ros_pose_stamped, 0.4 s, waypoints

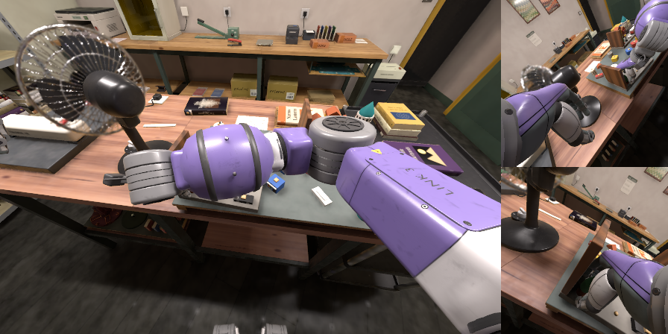R 404 165 81, 3 12 -99, 99 -14 1, 26, tips 14 26 124, 25 67 125, 5 68 125, -10 42 60. L 330 431 283, 0 0 -100, -87 49 0, 29, tips 15 -24 124, 24 -68 125, 6 -70 125, -10 -40 66. Base. Head 0 49. Camera 141 0 465, 66 0 -75, 0 -100 0
right_pose: {position: {x: 0.4042, y: 0.1645, z: 0.0810}, orientation: {x: -0.755, y: -0.653, z: -0.052, w: 0.036}}
right_gripper: {position: 0.0261}
right_thumb: {thumb_x: 0.0142, thumb_y: 0.0263, thumb_z: 0.1239}
right_index: {index_x: 0.0249, index_y: 0.0667, index_z: 0.1251}
right_middle: {middle_x: 0.0047, middle_y: 0.0680, middle_z: 0.1251}
right_ring: {ring_x: -0.0099, ring_y: 0.0416, ring_z: 0.0602}
left_pose: {position: {x: 0.3305, y: 0.4306, z: 0.2833}, orientation: {x: -0.506, y: 0.862, z: 0.000, w: 0.002}}
left_gripper: {position: 0.0295}
left_thumb: {thumb_x: 0.0151, thumb_y: -0.0245, thumb_z: 0.1244}
left_index: {index_x: 0.0236, index_y: -0.0683, index_z: 0.1253}
left_middle: {middle_x: 0.0060, middle_y: -0.0695, middle_z: 0.1255}
left_ring: {ring_x: -0.0098, ring_y: -0.0400, ring_z: 0.0659}
base: {forward: 0.0000, left: 0.0000, turn_left: 0.000}
head: {pan: -0.002, tilt: 0.849}

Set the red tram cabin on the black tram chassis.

right_pose: {position: {x: 0.4044, y: 0.1643, z: 0.1094}, orientation: {x: -0.755, y: -0.653, z: -0.052, w: 0.036}}
right_gripper: {position: 0.0633}
right_thumb: {thumb_x: 0.0147, thumb_y: 0.0058, thumb_z: 0.1239}
right_index: {index_x: 0.0239, index_y: 0.0878, index_z: 0.1249}
right_middle: {middle_x: 0.0057, middle_y: 0.0878, middle_z: 0.1251}
right_ring: {ring_x: -0.0099, ring_y: 0.0406, ring_z: 0.0652}
left_pose: {position: {x: 0.3306, y: 0.4305, z: 0.2825}, orientation: {x: -0.506, y: 0.862, z: 0.000, w: 0.001}}
left_gripper: {position: 0.0294}
left_thumb: {thumb_x: 0.0149, thumb_y: -0.0242, thumb_z: 0.1244}
left_index: {index_x: 0.0240, index_y: -0.0686, index_z: 0.1253}
left_middle: {middle_x: 0.0059, middle_y: -0.0703, middle_z: 0.1255}
left_ring: {ring_x: -0.0098, ring_y: -0.0400, ring_z: 0.0660}
